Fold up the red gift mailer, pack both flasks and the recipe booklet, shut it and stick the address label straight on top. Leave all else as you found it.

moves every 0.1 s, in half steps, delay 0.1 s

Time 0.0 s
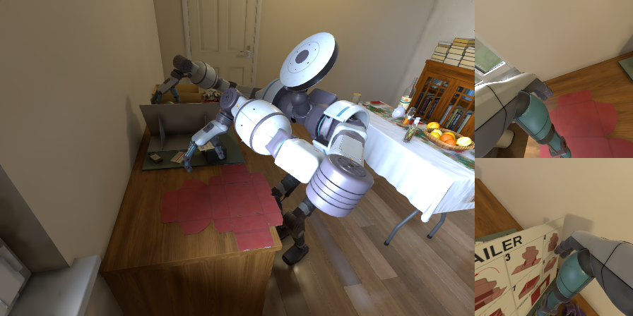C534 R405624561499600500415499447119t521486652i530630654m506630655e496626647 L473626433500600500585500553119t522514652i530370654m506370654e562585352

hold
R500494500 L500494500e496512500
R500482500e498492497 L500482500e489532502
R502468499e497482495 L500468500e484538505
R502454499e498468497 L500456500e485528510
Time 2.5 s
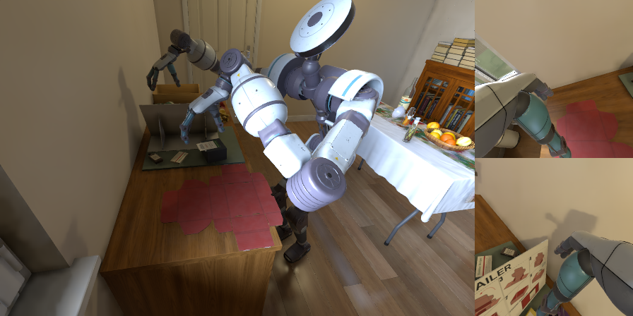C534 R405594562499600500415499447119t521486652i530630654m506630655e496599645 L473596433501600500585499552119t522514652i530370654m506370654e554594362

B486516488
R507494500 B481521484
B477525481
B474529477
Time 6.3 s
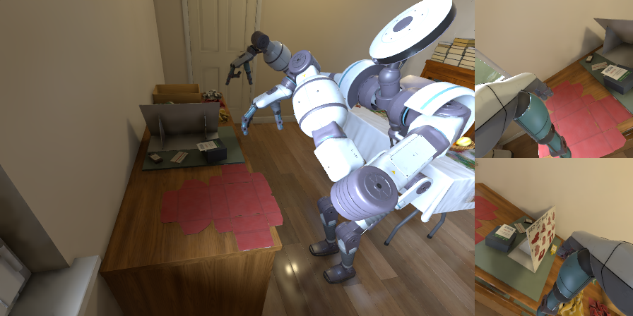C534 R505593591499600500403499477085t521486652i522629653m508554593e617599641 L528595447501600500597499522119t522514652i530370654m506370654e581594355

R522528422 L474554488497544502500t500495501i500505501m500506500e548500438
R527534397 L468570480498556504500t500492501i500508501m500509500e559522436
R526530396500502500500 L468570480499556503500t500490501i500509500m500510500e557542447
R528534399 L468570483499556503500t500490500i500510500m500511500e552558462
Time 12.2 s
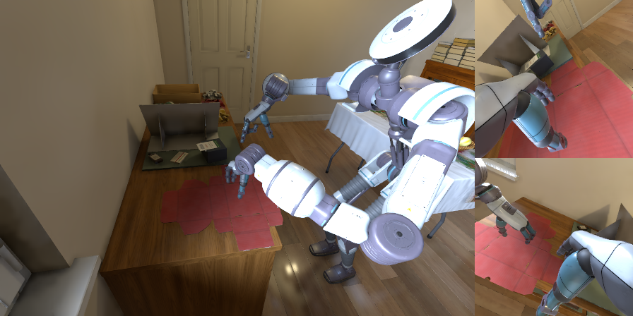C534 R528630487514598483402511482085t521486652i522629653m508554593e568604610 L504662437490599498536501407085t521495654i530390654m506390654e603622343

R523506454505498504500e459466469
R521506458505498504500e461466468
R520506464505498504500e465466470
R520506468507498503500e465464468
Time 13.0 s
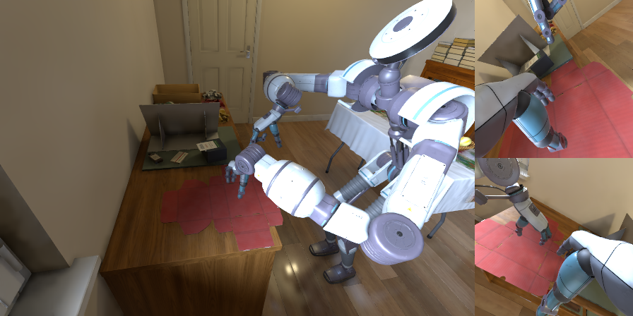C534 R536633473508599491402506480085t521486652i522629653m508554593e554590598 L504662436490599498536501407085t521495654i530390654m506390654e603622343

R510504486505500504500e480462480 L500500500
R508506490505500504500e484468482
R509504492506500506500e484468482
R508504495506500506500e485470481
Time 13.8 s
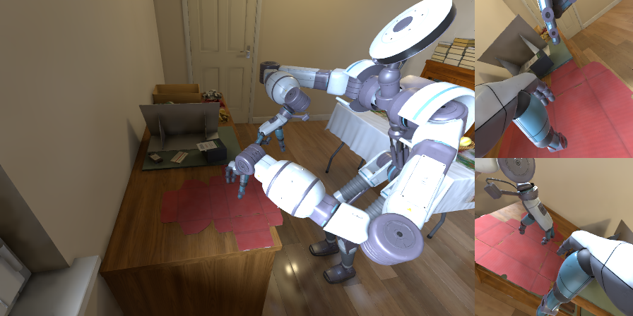C534 R539635470502600498402501481085t521486652i522629653m508554593e548578591 L504662436490599498536501407085t521495654i530390654m506390654e603623343

R502502499502500503500e495486489
R503502501e498492494
Re498494497
hold
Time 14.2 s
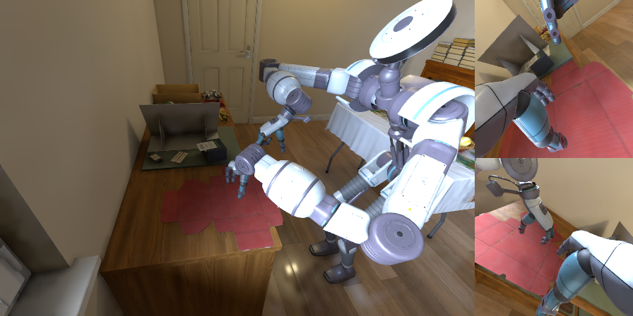C534 R540636470500600500402500481085t521486652i522629653m508554593e548576590 L504662436490599498536502407085t521495654i530390654m506390654e603622343

hold
hold
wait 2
R503532467500500504500t500501500i500493502
R504566436499500510500t500504501i500489502e458538420
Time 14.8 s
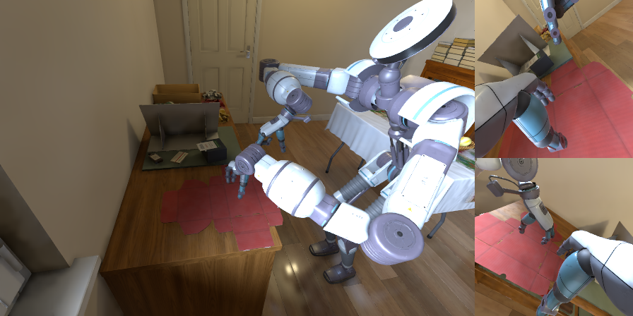C534 R539636470500600499402500481085t521486652i522629653m508554593e547577587 L504662437490599498536502407085t521495654i530390654m506390654e603622343

R508586426500500512500t500507501i500486501e456552409
R506584442500500512500t500510501i500488500e470554427
R506578465498500508500t500511501i500490500e485552455
R507576486t500511500i500490500e497550476
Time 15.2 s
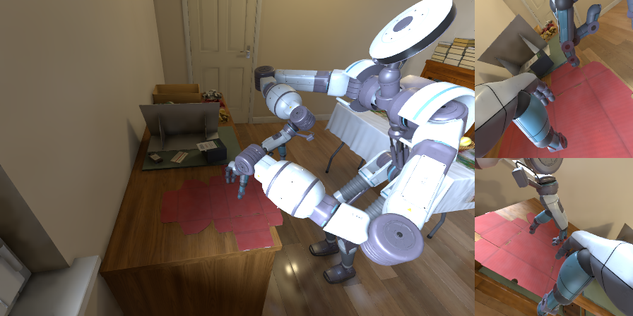C534 R540652457493600500402493481067t522495653i522613654m508554593e540588572 L504662436490599498536502407085t521495654i530390654m506390654e603623343

R507572496t500511500i500489494e502544489
R507568500t500511500i501489489e504538495 L500500500
R504544500t500509498i502490484
Rt500510491i501497492
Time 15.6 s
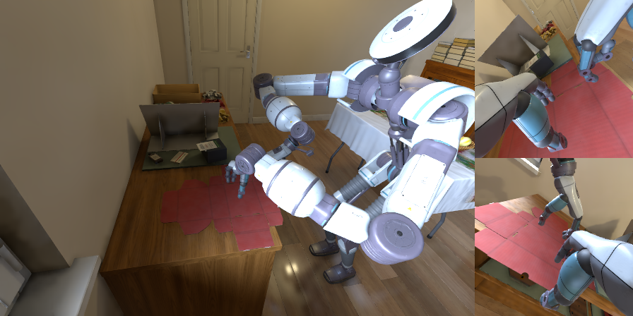C534 R542666456492600499402492481046t522509653i522597646m508554593e541595570 L504662437490599498535501407085t521495654i530390654m506390654e603623343

R500500500t502511485i502497492
Rt502510484i500500499
Rt501509499i502493495m500500498
Rt499497503i500499498m501500500
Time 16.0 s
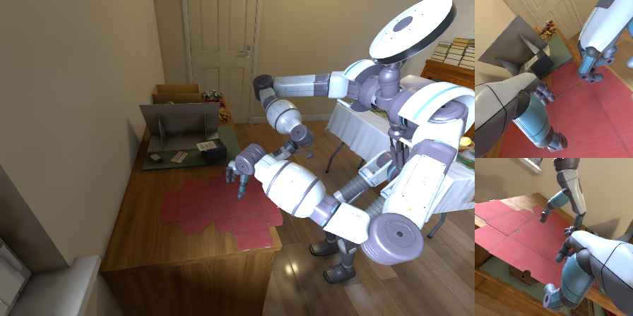C534 R542667456492600499402491481031t524523638i524594637m508554593e541595570 L504662436490599498536502407085t521495654i530390654m506390654e603622343

Rt500500495m501500500
R498500501m500500501
hold
hold
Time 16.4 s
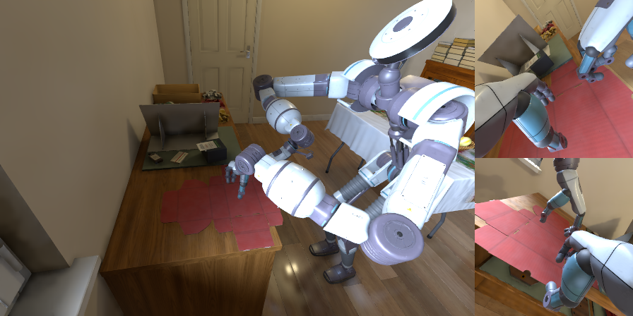C534 R541667456492600499402491481029t524524635i524592635m509554593e541595571 L504662436490599498536502407085t521495654i530390654m506390654e603623343

hold
R469470529501508497500 L502522492
R439438560502514492500e522450564 L505542485500502500500
R418420576501518490500e529434583 L506552484
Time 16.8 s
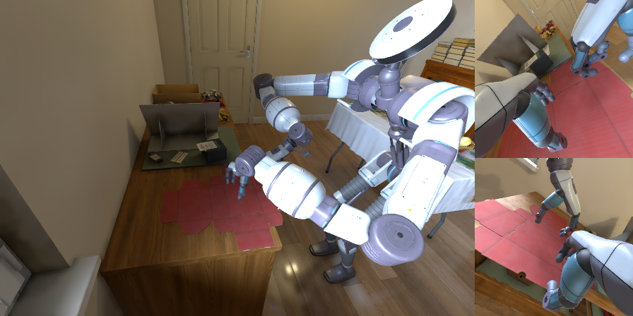C534 R536662461494600500401494486029t524524633i524592635m508554593e543591577 L505666435490599498535502406085t521495654i530389654m506390654e605624343

R411426569500518488500e529438567 L505544490
R392450543501518490500e515460535 L502538492
R372474511501516490500e497478495 L500530496
R363502483501514490500e480496461 L498530497
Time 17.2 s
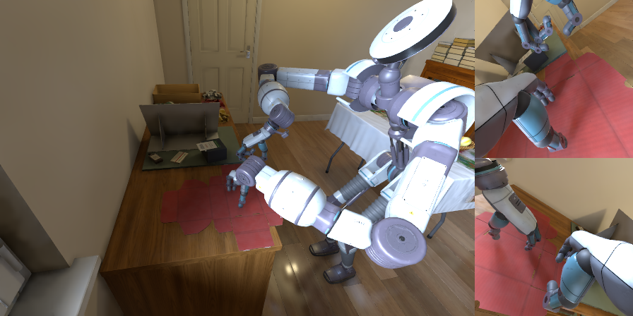C534 R515651471502600500400502498029t524524633i524592635m508554593e546582585 L506673434490599498535502406085t521495654i530389654m506390654e607627343

R360514466500512493500e472504445 L497526499
R363520460500512496500e468508431 L499524498
R362524458500510496500e468510423
R361526456500510496500e469512418 Lt500498500
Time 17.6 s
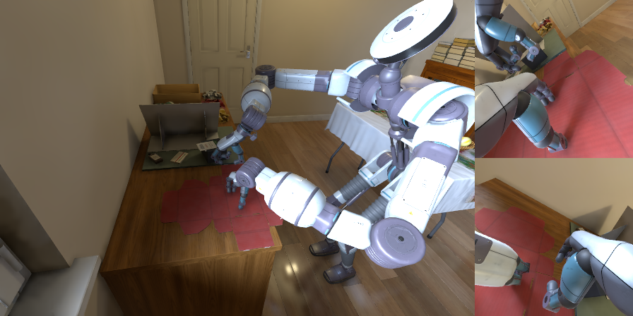C534 R487653463508600500401508507029t524524633i524592635m508554593e540583572 L505674434490599497535501406086t521496653i529390654m506390654e607627343

R360526459500510496500e470514412
R364528461499510498500e473514410 Li501499501
R370532464499510498500e477520405 Lt500498500
R388544477e485526421
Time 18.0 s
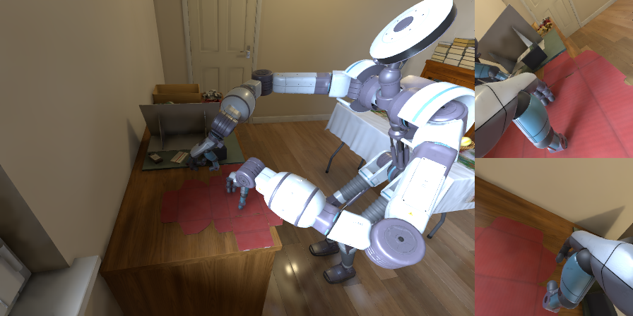C534 R460658455513599499402513514029t524524633i524592635m508554593e534585553 L505674434490599498535501406085t521496653i530390655m506390654e607627343

R408556490501504502500e492530436
R433566503e498536456 Lt500498500
R454568503e501532471
R478564502
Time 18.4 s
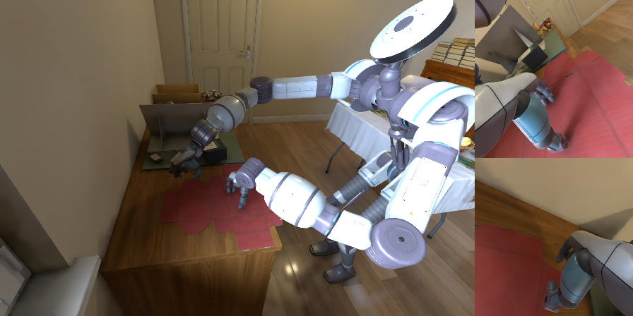C534 R446669455513599499402513516029t524524633i524592635m508554593e533592542 L505674434490599498535502406086t522496653i530390655m506390654e607627343

R493558500499500503500 Lt500497500
R499544498
R497536499
R497522499
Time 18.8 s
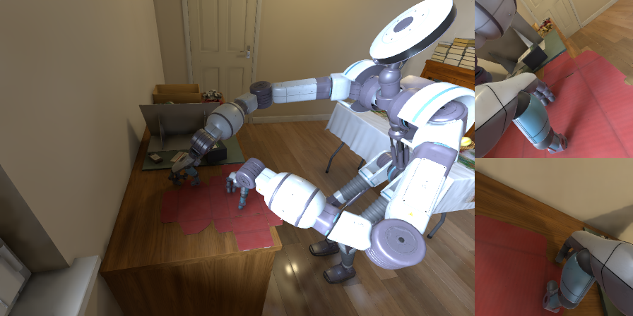C534 R445678455512599499402512516029t524524633i524592635m508554593e534596541 L505674433490599498535502406086t521496653i530390655m506390654e607628343

R497512499
Lt500496501i501499500
Ri500501501
Li501499499
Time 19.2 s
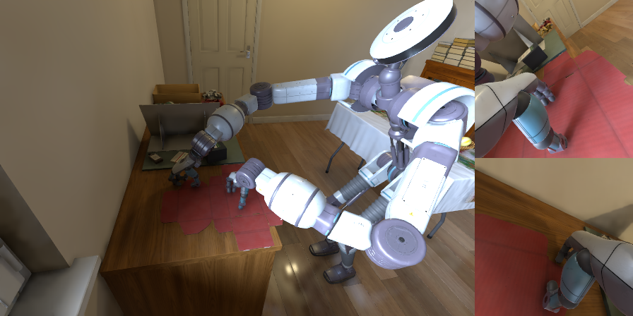C534 R445679455512599499402512516029t524524633i525592634m508554593e534597541 L505674433490599498535502406085t521495653i530389655m506390654e607628343

R504510500
R509512499
R513514501501498497500i499501501
R514516500501496497500
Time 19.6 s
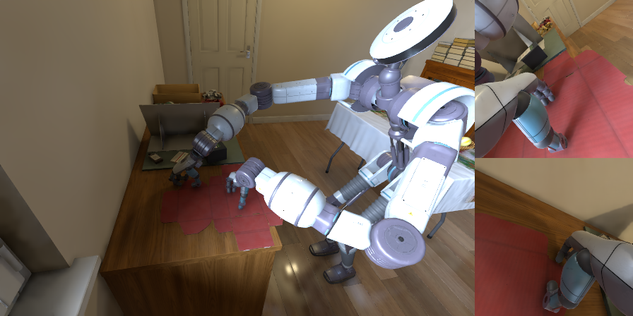C534 R446679455511599498402511515029t524524633i525593634m508554593e534597542 L505674433490599497535501406085t521495653i530389654m506390654e607628343

R516516499 Li500500501
R518518498i500500502 L499522498503502501500
R522518498i500497502e502498506 Lt500496500
R522518498
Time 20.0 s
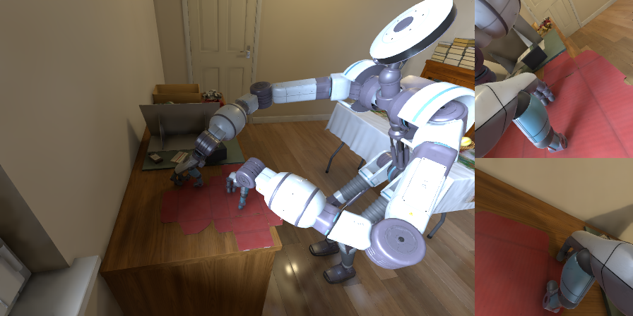C534 R449678455510599498401510514033t524524633i524600635m508554593e534596544 L505674433490599497535501406085t521495653i530389655m506390654e607627343

R518520498i500491501
Ri501488500
R511518498502500492500i501485499
R509512499501500490500i501483499
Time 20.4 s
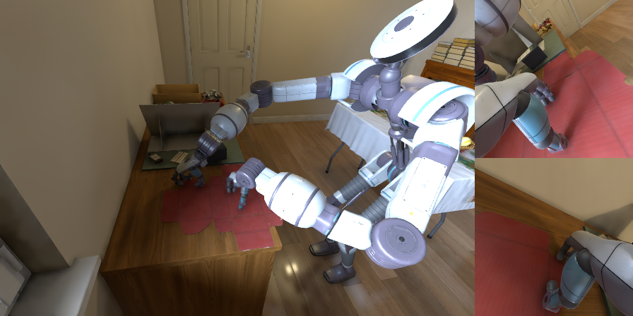C534 R450678455510599499402510514034t524524633i524602636m508554593e534596545 L505674433490599498535501406086t522495653i530389655m506390654e607627343

R508506497500500488500i502482498 Lt499495501i500501500
R508496497500500488500i502483497
R508476495500500488500i502484496
R508454495498500489500i502484495 Lt499493501
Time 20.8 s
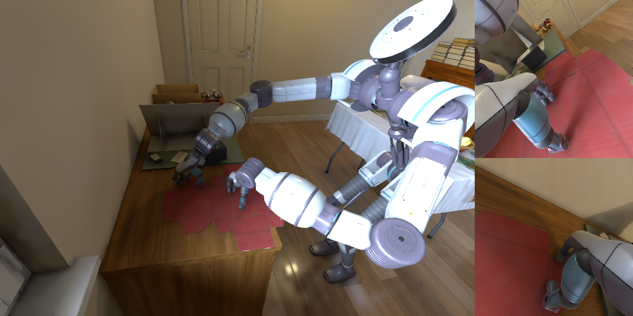C534 R450675455516599498402516514031t524524633i524597637m508554593e534595544 L505674434490599498534501406087t522497653i531390654m506390654e607627343

R517444496498500494500i502483495e497468514
R528444496500500500500i503483495 Lt499492500
R538448497502498503500i503483495 Lt499496500
R541456497502498503500i503483494 Lt499495500i499503500m500501500
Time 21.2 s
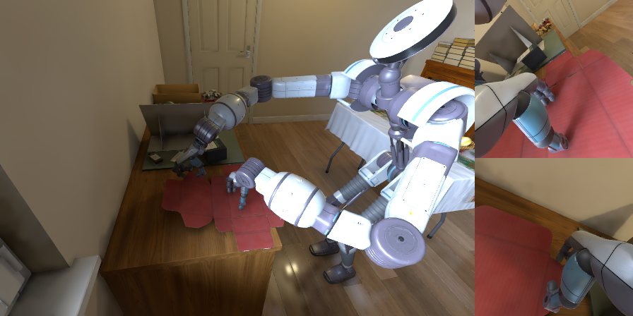C534 R453662456515599498402515515030t524524633i524595636m508554593e534588549 L506674434490600498534501406087t522497653i531390654m506390654e607627343

R518468498502498503500i503483494 Lt499492501i499505501m500502500
R490476499502496503500 Lt499492501i499504501
R471470502502490503500i500499500e497478499 Lt499493500i499503500m500501500
R465454505501486502500i498511504e499470506
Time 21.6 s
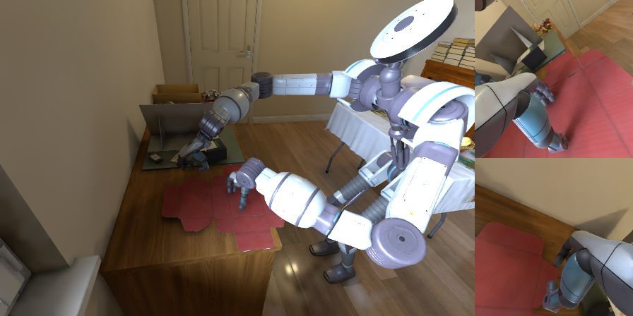C534 R453655456512599499401512512023t524524633i527579631m508554593e534585551 L506674433490599498534502406086t522497653i531390655m506391654e607627343

R474446507501480497500i498513504e500470507 Lt500492500i499505500
R480448506498478494500e500474507 Lt499493501i499504501
R485464502500484496500 Lt499494501i499502501
R493490500 Lt499495500m500499500
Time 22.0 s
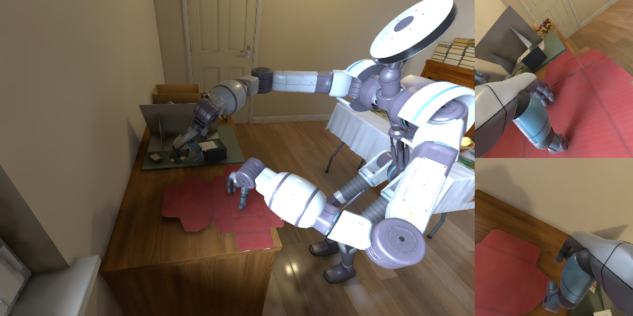C534 R449644458513599501401513499029t524524633i525592635m508554593e534579553 L506674434490599498534502406086t522497653i530390655m506391654e607628343

Li499501500
Lt500494500i499502500
hold
Lt499495501i499501500
R497508499 Lt499496501
R494510499
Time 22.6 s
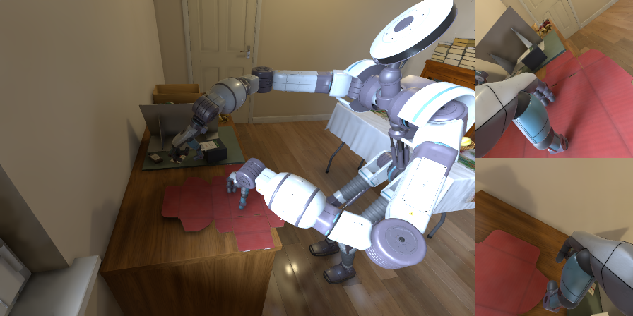C534 R450644458514599501401514499029t524524633i525592635m508554593e534579553 L506674434490599498534502406087t522497653i530390655m506391654e607628343

Lt499497500i499500500m500499500
Lt499496500
Lt499494500i499501500m500501500
Lm500501500
Ri500501501 Lt499496500
Rt501497505i499505508m500500506
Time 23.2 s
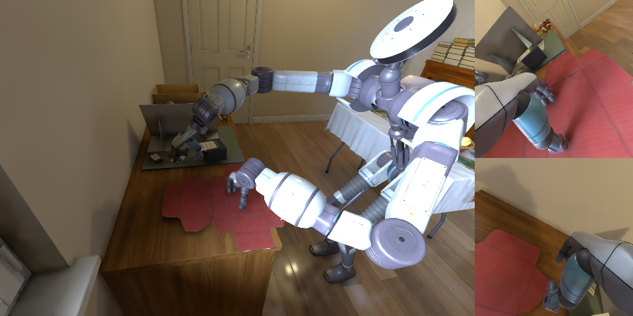C534 R449645458514599501401514499029t524524633i525592635m508554593e534580552 L506674434490599498534502406087t522497653i530390655m506391654e607628343

Rt500487515i500517517m499507528 Lm500499500
Rt500475519i502529517m497535552
Rt500469513i504529509m495564552
Rt499477504i506516502m496562531
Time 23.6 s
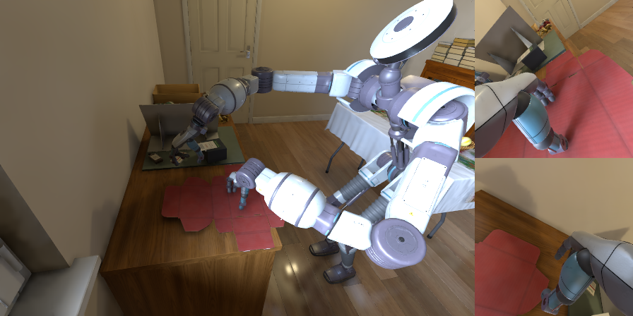C534 R449645458514599501401514499084t524499653i526622654m504585646e534580552 L506674434490599498534502406087t522498653i530390655m506390654e607628343

Rt498489499m502541509
Rt497495499i502503500m502520500
hold
hold
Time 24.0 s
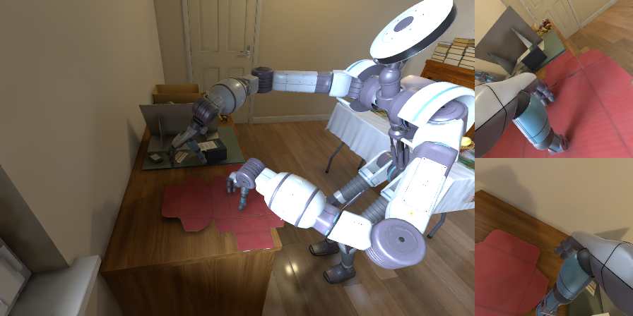C534 R449645458514599501401514499119t522487652i530630653m505629654e534580552 L506674434490599498534502406087t522498653i530390655m506390654e607628343

Li499500500
Rt500504501i500497501m500499500
R493522500500502493500t500508501i500493501m500495500 L499506498500502500500t499497501
R489548498499504484500t500510501i500490501m500492500 L500480500500504500500
R486570497499506477500t500511500i500490500m500490500 L504462491503496501500
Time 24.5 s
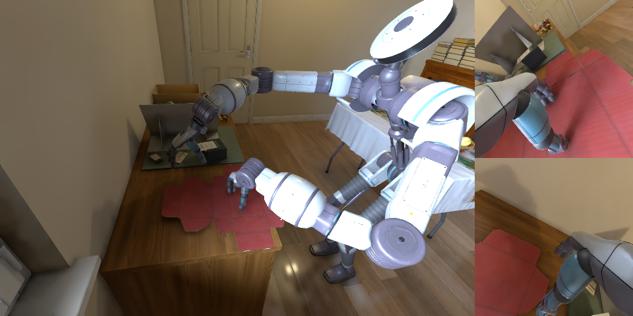C534 R449647458517599501401517500113t522492653i530624655m506627654e533582550 L506674434490600498533501406086t521496653i529390654m506390654e607627343

R487570499498506475500t500511500i500490500m500489500 L512454474504480500500i500499500m500499500
R494564499499506479500t500505500i500495500m500489500 L520472449505460497500e546482454
R499560498500504486500t500504500i500495500m500494500 L524486430507444496500
R500560500t500503500i500499500m500500501e500524478 L525494420510434494500
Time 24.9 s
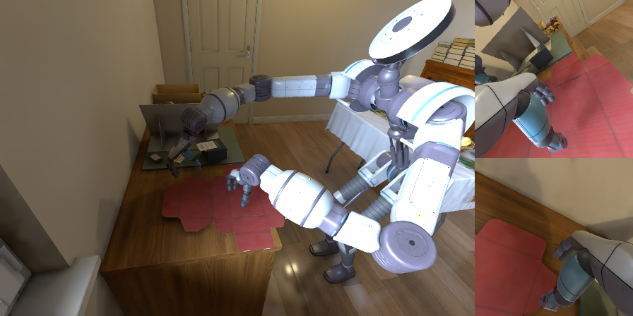C534 R447661457533595499406533504090t522503653i530614655m506614654e533589541 L508667427492600499550503414085t521495654i529389654m506389654e615624335

R500558500t500507500i500498500m500501500e504524491 L526498417510430494500
R503542501t500501500i500498500m500498500e502516499 L524500416510430494500
R504522502t500502500m500498500 L527500416508430495500
Rt500497500m500497500 L527500416507430493500
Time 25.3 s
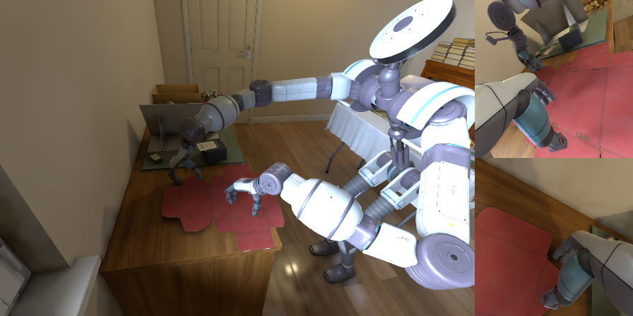C534 R447670457533594499406533504084t522507653i530611654m506613654e533592540 L514666410496600503585505448085t521495654i529389654m506389654e631623325

R501510502501500497500 L524498416507430493500
Rm500499500 L523504417509432492500
L522512419507434493500
R514508503 L518526439506450494500
